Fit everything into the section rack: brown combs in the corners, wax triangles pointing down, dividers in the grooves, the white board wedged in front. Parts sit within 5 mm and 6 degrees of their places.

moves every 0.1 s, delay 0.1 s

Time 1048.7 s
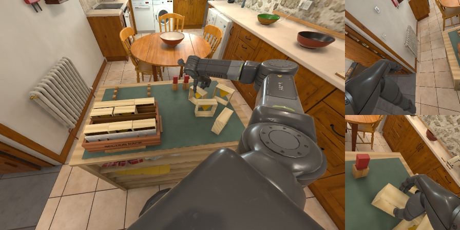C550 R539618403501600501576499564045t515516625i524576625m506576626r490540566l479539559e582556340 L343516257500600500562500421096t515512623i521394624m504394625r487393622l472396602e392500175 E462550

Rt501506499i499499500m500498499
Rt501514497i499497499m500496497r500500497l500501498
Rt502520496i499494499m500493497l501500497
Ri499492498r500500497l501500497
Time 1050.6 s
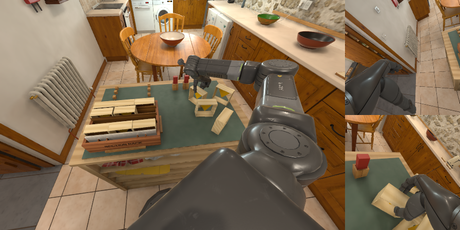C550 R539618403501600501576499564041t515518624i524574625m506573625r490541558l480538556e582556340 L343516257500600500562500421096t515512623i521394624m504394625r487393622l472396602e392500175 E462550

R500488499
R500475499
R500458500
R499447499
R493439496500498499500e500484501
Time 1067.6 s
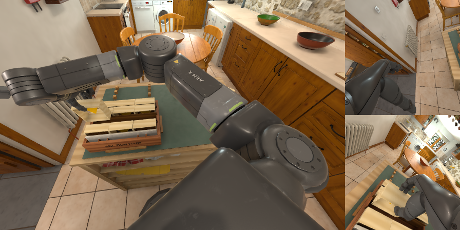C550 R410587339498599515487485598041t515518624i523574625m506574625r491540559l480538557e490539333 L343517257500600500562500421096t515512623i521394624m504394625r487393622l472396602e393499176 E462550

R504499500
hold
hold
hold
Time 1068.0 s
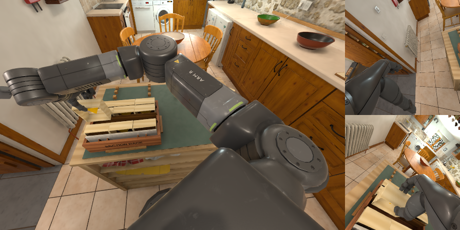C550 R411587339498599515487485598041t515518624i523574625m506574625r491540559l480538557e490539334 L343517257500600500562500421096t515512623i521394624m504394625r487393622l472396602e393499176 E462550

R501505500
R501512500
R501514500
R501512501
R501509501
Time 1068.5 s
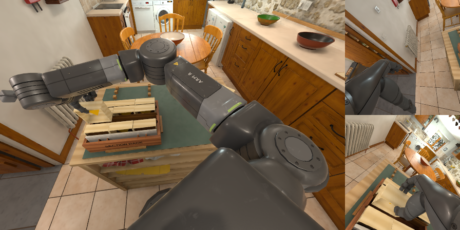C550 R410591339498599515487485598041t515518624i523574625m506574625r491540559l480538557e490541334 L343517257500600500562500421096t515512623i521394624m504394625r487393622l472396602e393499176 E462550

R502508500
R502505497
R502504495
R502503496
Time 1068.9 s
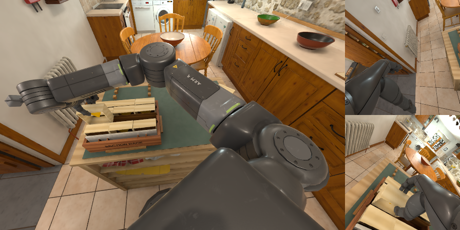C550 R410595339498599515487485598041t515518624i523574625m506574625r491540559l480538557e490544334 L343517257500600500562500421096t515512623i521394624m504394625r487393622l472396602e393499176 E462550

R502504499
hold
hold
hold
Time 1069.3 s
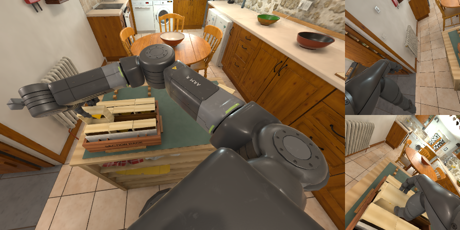C550 R410596339498599515487485598041t515518624i523574625m506574625r491540559l480538557e490544334 L343517257500600500562500421096t515512623i521394624m504394625r487393622l472396602e393499176 E462550

hold
R501503504497499500500
R501507509493499500500
R501511512491500500500e505505504
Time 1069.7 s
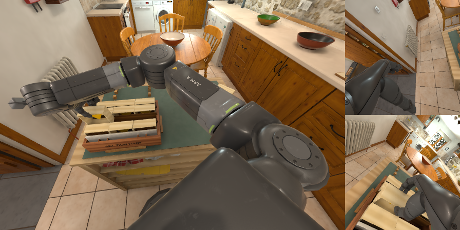C550 R410598340498599511486489598041t515518624i523574625m506574625r491540559l480538557e491546335 L343517257500600500562500421096t515512623i521394624m504394625r487393622l472396602e393499176 E462550

R501512511491500500500
R500514507494500500500
R500517502
R499518499
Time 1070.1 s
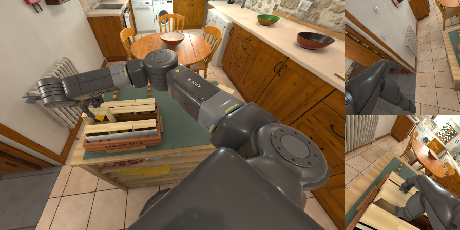C550 R410605343498600502486498599041t515518624i523574625m506574625r491540559l480538557e491549335 L343517257500600500562500421096t515512623i521394624m504394625r487393622l472396602e393500175 E462550

R499518499
R500519500
R501517500
R502514500
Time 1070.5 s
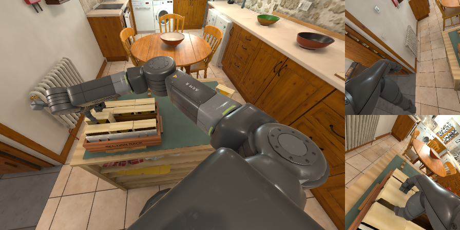C550 R409613343498600502486498599041t515518624i523574625m506574625r491540559l480538557e491554335 L343517257500600500562500421096t515512623i521394624m504394625r487393622l472396602e393500175 E462550

R502509500
hold
hold
R501501500t501513498i499493499m500494499l500499501
Rt500504500i500498500m500498500
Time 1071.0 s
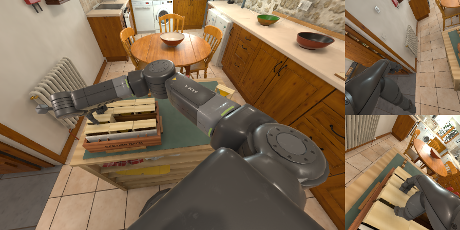C550 R409615343498600502486498599041t515518624i523574625m506575625r491540559l480537557e491555335 L343517257500600500562500421096t515512623i521394624m504394625r487393622l472396602e393500175 E462550

Rt500499500i500501500m500501500l500501500
R502498499t500499500i500501500l500501499
R503487499t500498500i500502500m500502500e500490501
R506473501t500497500i500502500m500502500l501500500e503484504
R521463507t500494500i500505500m500505500r500500502l501500501e517477513
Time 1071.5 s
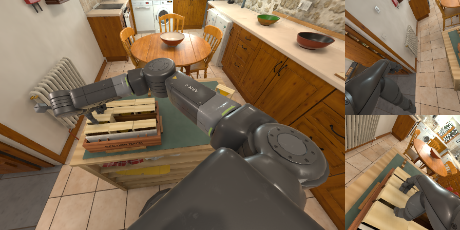C550 R409612343498600502486498599046t515516625i523577626m507577625r491540558l479538556e491554335 L343517257501600500562500421096t515512623i521394624m504394625r487393622l472396602e393499175 E462550

R539462513t500495500r500500503
R555468518t500498500r500500504l500501502
R563476520r500500504l500501502
R566482519r499501503l500501501e560489522
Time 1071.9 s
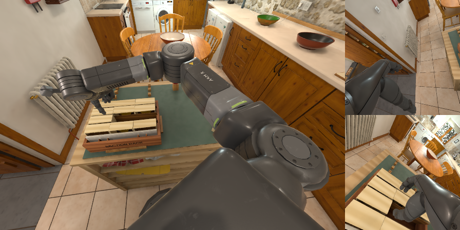C550 R425598348498600502486497599055t515512625i523581626m507581625r491540562l479538558e503546343 L343517257500600500562500421096t515512623i521394624m504394625r487393622l472396602e393499176 E462550

R567486517499499499500r500500502l500501501e562490517
R567490514r500500502e567494513
R568490513500498499500e568495507
R568493512500497499500
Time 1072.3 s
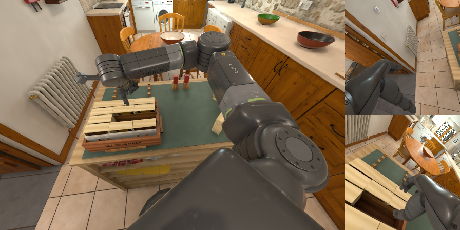C550 R451593355498600502485498599054t515512625i523581626m507581625r490540565l479539560e529542350 L343516257500600500562500421096t515512623i521394624m504394625r487393622l472396602e393499176 E462550

R569496511500496499500
R569496509499496500500
R570497507499495500500
R570499504500494500500e580505470
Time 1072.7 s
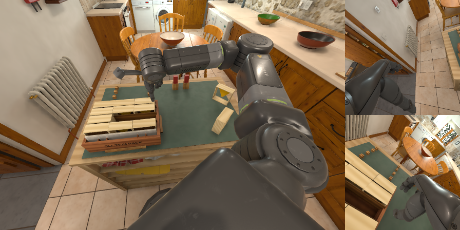C550 R478591359498600502480498598054t515512625i523581626m507581625r490540566l479539560e559542349 L343516257500600500562500421096t515512623i521394624m504394625r487393622l472396602e393499176 E462550

R570500503500493499500
R569501500500491499500
R569503499499490499500
R569505497500488500500
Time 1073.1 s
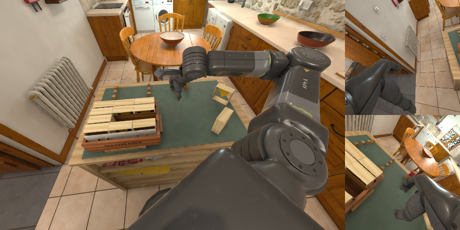C550 R506591360499600502469498595054t515512625i523581626m507581625r490540566l479539560e590546335 L343516257500600500562500421096t515512623i521394624m504394625r487393622l472396602e393499176 E462550

R569506496500487500500
R569508494500485500500
R568510492500484499500
R566514491500482499500
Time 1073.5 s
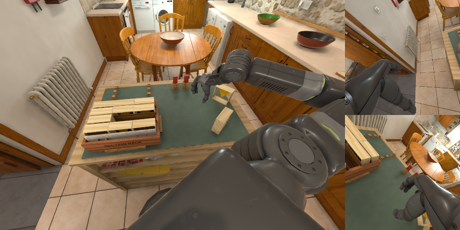C550 R536594358498600501449498586054t515512625i523581626m507581625r490540566l479539560e617555297 L343515257500600500562500421096t515512623i521394624m504394625r487393622l472396602e392499176 E462550

R565517490500481499500e514508431
R560522490500481499500e507510443
R551526490500482499500e502510459
R535529493500486499500
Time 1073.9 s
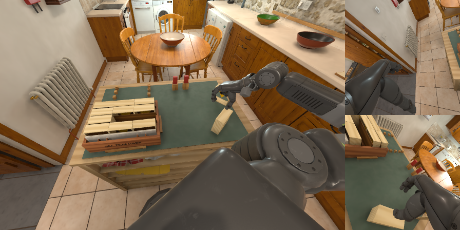C550 R560604354498600501429498571054t515512625i523581626m507581625r490540566l479539560e621559273 L343516257500600500562500421096t515512623i521394624m504394625r487393622l472396602e392499176 E462550

R521526496500491499500
R508516499
R502506500500498499500
hold
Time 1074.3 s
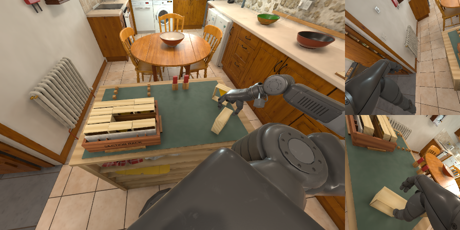C550 R566611353499600501424498565055t515512625i523581626m507581625r490540566l479539560e621560270 L343516257500600500562500421096t515512623i521394624m504394625r487393622l472396602e392499176 E462550

hold
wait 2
R499500501
R498500502
R497500502
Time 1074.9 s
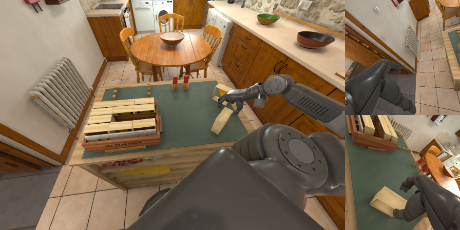C550 R566611353499600501423499564055t515512625i523581626m507581625r490540566l479539560e621560270 L343516257500600500562500421096t515512623i521394624m504394625r487393622l472396602e392499176 E462550

hold
hold
hold
R500505500
R500511500
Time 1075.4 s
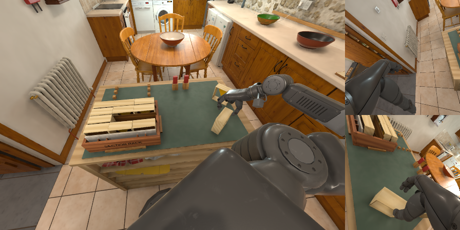C550 R566611353499600501423499564055t515512625i523581626m507581625r490540566l479539560e621560270 L343516257500600500562500421096t515512623i521394624m504394625r487393622l472396602e392499176 E462550

R500515500
R500515500
R500512500e499504500
R499508501e499506500
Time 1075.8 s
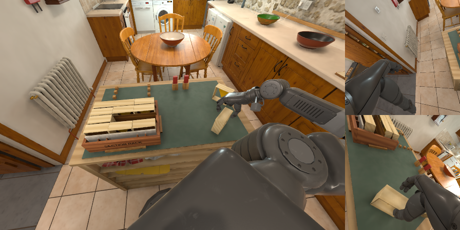C550 R566617353499600501423499564055t515512625i523581626m507581625r490540566l479539560e621561270 L343516257500600500562500421096t515512623i521394624m504394625r487393622l472396602e392499176 E462550

R499504501e499504501
hold
hold
Rt500503500i500497500m500497500
Rt500508500i500492500m500491500
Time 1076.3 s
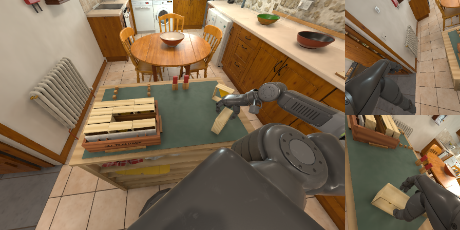C550 R566619353499600501424499564055t515512625i523581626m507581625r490540566l479539560e621562271 L343516257500600500562500421096t515512623i521394624m504394625r487393622l472396602e392499176 E462550

Rt500512500i500488500m500488500
Rt500503500i500499500m500499500
Rt501507499i500499499m500499499r500500499l500500499
Rt501515497i500496499m499496498r500500497l500500497
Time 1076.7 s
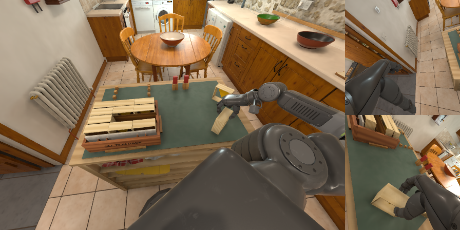C550 R566618353499600501424499564044t515517625i523575626m507575626r490540566l479539560e621562271 L343516257500600500562500421096t515512623i521394624m504394625r487393622l472396602e392499176 E462550

Rt501516496i499492498m499492497
Rt501515497r500500497l501500497
Rt501516497i499489498m500490497r500500497
Rt501517497m500491498l501501498
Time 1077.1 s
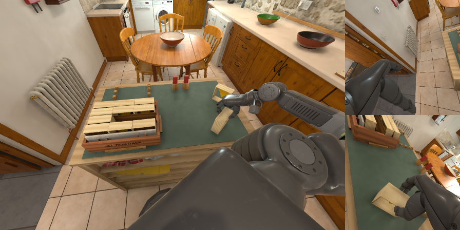C550 R566619353499600501423499564041t515519624i523575625m506575625r491540561l479539556e621562271 L343516257500600500562500421096t515512623i521394624m504394625r487393622l472396602e392499176 E462550

Rr500500497l500500498
hold
Ri499491499l501499501
hold
Rl501499502
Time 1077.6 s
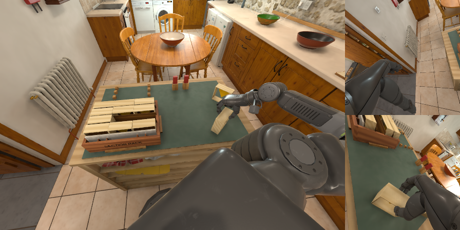C550 R566619353499600501424499564041t515518624i523574625m506574625r491540559l480539555e621562271 L343516257500600500562500421096t515512623i521394624m504394625r487393622l472396602e392499176 E462550

Rl501499502
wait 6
R498489500
R496477500500499500500
R487464500500494500500
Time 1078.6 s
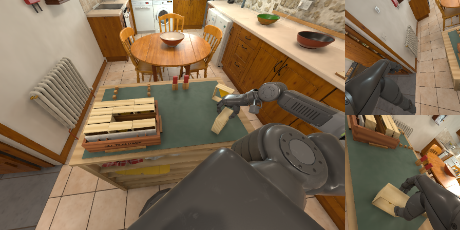C550 R566617353499600501424499564041t515518624i523574625m506574625r491540559l480538556e621562270 L343516257500600500562500421096t515512623i521394624m504394625r487393622l472396602e392499176 E462550

R476456499500487499500e500493519
R460455498500479498500e499495533
R447458497501473498500e496494546
R439465497501468498500e490491560
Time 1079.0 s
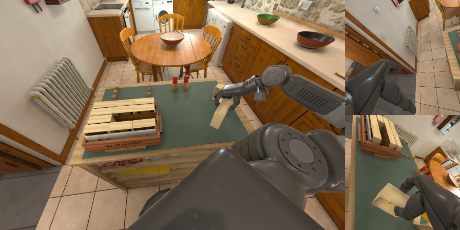C550 R557602352500600502414499551041t515518624i523574625m506574625r491540559l480538556e620559277 L343516257500600500562500421096t515512623i521394624m504394625r487393622l472396602e392499176 E462550

R435471497501465498500e485489566
R434478496501465498500e475488571
R432480495501465498500
R432484495501465498500
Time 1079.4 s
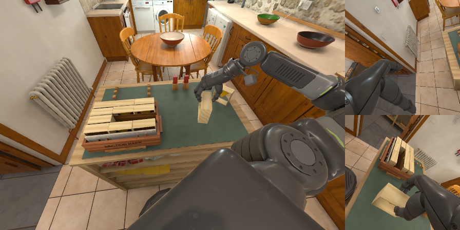C550 R529589350502600504400502501041t515518624i523574625m506574625r491540559l480538556e611553310 L343516257500600500562500421096t515512623i521394624m504394625r487393622l472396602e392499175 E462550

R432487496501464498500
R431489496501463498500
R431491495501464498500
R431493495501464498500
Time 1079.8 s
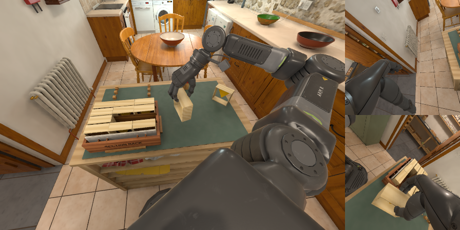C550 R506584348503600507409506459041t515518624i523574625m506574625r491540559l480538556e595547330 L343517257500600500562500421096t515512623i521394624m504394625r487393622l472396602e392500175 E462550

R433494495501465498500
R433496495502465498500e414488533
R433497494502464498500e410489523
R433499494502464498500e408492513
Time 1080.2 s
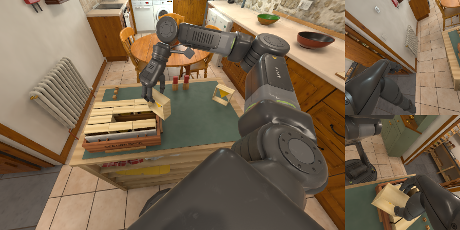C550 R479582346503600509440509421041t515518624i523574625m506574625r491540559l480538556e563541348 L343517257500600500562500421096t515512623i521394624m504394625r487393622l472396602e393499175 E462550

R434501494501464498500e407495502
R435503495501465498500
R440506495502467499500
R453509496502475499500
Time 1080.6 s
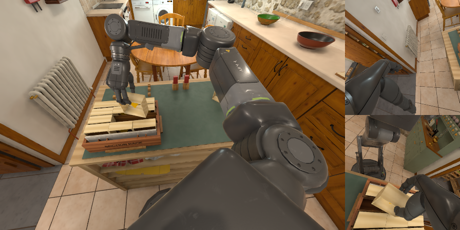C550 R449583344500599511492511401041t515518624i523574625m506574625r491540559l480538556e517539347 L343516257500600500562500421096t515512623i521394624m504394625r487393622l472396602e393499175 E462550

R469510497501482500500
R486506499501491500500
R497502500
hold
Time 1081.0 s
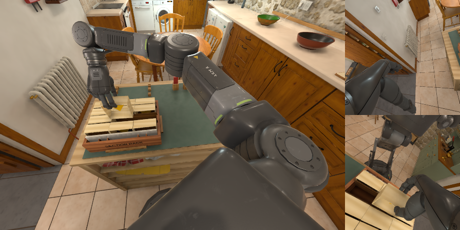C550 R438586343499599512513512402041t515518624i523574625m506574625r491540559l480538556e505541343 L343517257501600500562500421096t515512623i521394624m504394625r487393622l472396602e394499175 E462550

hold
hold
hold
hold
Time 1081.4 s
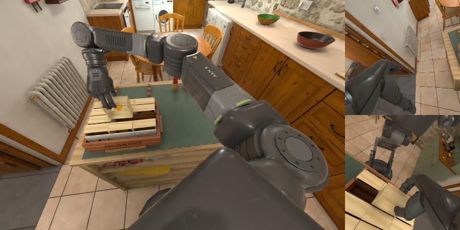C550 R437586343499599513513513402041t515518624i523574625m506574625r491540559l480538556e504540342 L343516257500600500562500421096t515512623i521394624m504394625r487393622l472396602e393499175 E462550

R503498498
hold
hold
R502499500
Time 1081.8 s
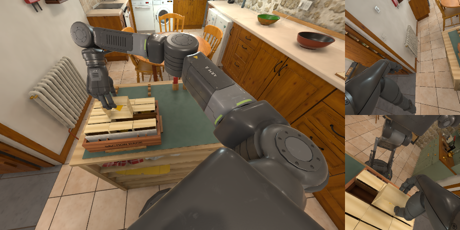C550 R437586343499599513513513402041t515518624i523574625m506574625r491540559l480538556e505540343 L343516257500600500562500421096t515512623i521394624m504394625r487393622l472396602e393499175 E462550

hold
hold
R501507499500500499500
R501514499500500498500
R501516500
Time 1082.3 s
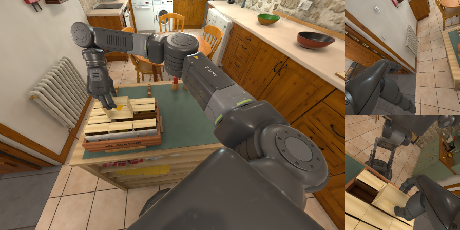C550 R437588343499599513513513402041t515518624i523574625m506574625r491540559l480538556e504542343 L343516257500600500562500421096t515512623i521394624m504394625r487393622l472396602e393499175 E462550

R501512501e498502499
R502509501e499501500
R502507500
R502506497
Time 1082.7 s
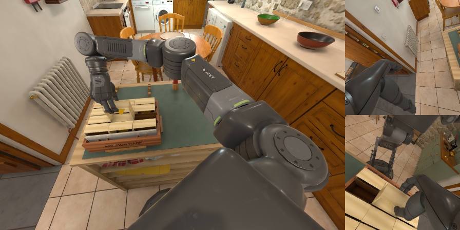C550 R437593343500599513513513402041t515518624i523574625m506574625r491540559l480538556e504543343 L343516257500600500562500421096t515512623i521394624m504394625r487393622l472396602e393499175 E462550

R502504495
R502503497
R502504499
hold
